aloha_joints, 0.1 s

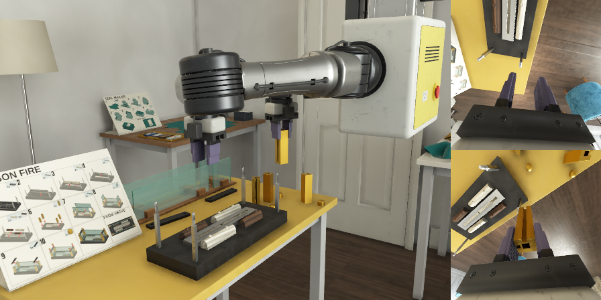R joints 76 24 -84 127 80 -98 -53, 348 -37 1099, -1 0 -100, -43 -90 0, 30. L joints 94 82 -101 135 85 -84 -38, 340 361 1109, 0 0 -100, -100 1 0, 36. Torso joints 457. Base. Camera -320 1151 1369, 59 -78 -23, -80 -60 -3
[1.635, 1.438, -1.760, 2.362, 1.488, -1.472, -0.658, 0.38, 1.321, 0.421, -1.460, 2.222, 1.398, -1.713, -0.925, 0.32, 0.457, 0.000, 0.000, 0.000]

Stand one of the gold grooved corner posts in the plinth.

[1.635, 1.439, -1.760, 2.362, 1.488, -1.471, -0.658, 0.38, 1.338, 0.368, -1.478, 2.190, 1.402, -1.704, -1.170, 0.00, 0.457, 0.000, 0.000, 0.000]
